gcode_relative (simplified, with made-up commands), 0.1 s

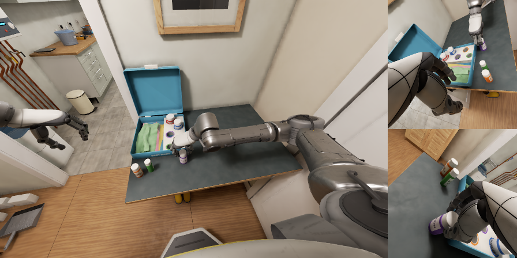R 500 -33 82, 10 -2 -99, 19 98 0, 30, tips 14 26 134, 25 71 135, 6 73 135, -11 47 60. L 490 337 284, 0 0 -100, -55 83 0, 48, tips 13 -19 134, 25 -83 135, 7 -83 135, -11 -83 131. Base. Head -12 46. Camera 134 -15 633, 68 -14 -72, -20 -98 0

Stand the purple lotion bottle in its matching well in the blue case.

T1 G91 G1 X0.4 Y-0.1 Z2.3 A0.0 B0.0 C0.0 S15.5
